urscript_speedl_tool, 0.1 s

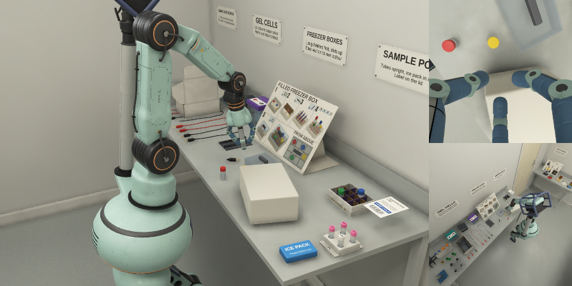R 84 640 1340, 16 98 9, 85 -9 -52, 31, tips 0 -24 147, 20 12 147, -20 11 146. Base. Camera 813, -2 43 90, 100 4 0

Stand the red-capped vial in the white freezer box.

speedl(in_tool([-0.036, -0.190, 0.109, 0.17, -0.19, -0.29]), a=5)
rq_move(200)
set_thumb([0.000, 0.000, 0.000])
set_index([0.000, 0.000, 0.000])
set_middle([0.000, 0.000, 0.000])
set_base([0.000, 0.000, 0.00])
